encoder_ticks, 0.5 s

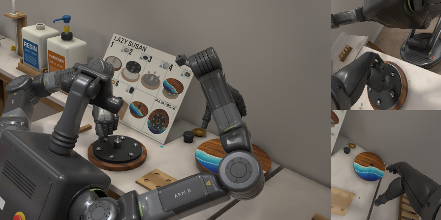R joints 147 39 -74 95 -93 104 -125, 560 -169 245, 0 0 -100, 100 0 0, 96, tips 15 -12 123, 21 106 124, 4 106 125, -13 107 122, -28 104 102. L joints 116 58 -64 116 134 -92 -51, 407 177 70, 0 0 -100, 48 88 0, 17, tips 17 -25 107, 17 -69 107, 7 -44 68, -10 -42 59, -22 -40 53. Torso joints 49. Camera -443 -940 890, 64 63 -45, 72 -69 7
3717,2492,1211,3130,995,3229,628,96,15,-12,123,21,106,124,4,106,125,-13,107,122,-28,104,102,3364,2709,1319,3365,3569,1005,1466,17,17,-25,107,17,-69,107,7,-44,68,-10,-42,59,-22,-40,53,49

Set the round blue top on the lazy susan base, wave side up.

3718,2492,1211,3130,995,3229,628,96,15,-12,123,21,106,124,4,106,125,-13,107,122,-28,104,102,3393,2697,1322,3346,3592,986,1476,18,17,-24,107,17,-70,107,7,-44,74,-10,-40,65,-22,-40,59,48
